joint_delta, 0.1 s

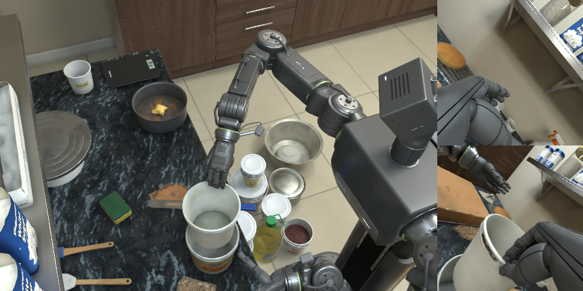R joints 103 82 -94 133 98 -42 2, 421 -179 305, 15 24 -96, 61 74 28, 0, tips 13 34 104, 16 45 105, 3 45 105, -11 48 102, -23 41 92. L joints 28 34 -38 141 -9 -70 143, 500 73 346, 65 -76 1, -75 -64 13, 81, tips 13 10 103, 18 -89 104, 3 -89 105, -11 -90 102, -24 -88 86. Torso joints 824. Camera 661 390 1255, -23 -57 -79, -93 36 1

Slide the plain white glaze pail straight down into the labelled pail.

R495503497503494508499500t504527486i500483492m500494497r501496498l500500500
